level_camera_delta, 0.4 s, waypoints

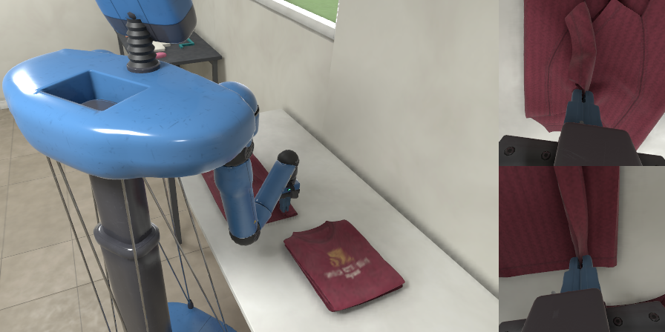R 152 1010 1192, 0 100 0, 91 0 42, 4. L -110 959 1630, 16 98 7, -89 18 -41, 3. Base. Camera 1050, 1 56 83, 100 -2 0

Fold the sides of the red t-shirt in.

R497505497500501500497 L474531488494501513498 B500500500
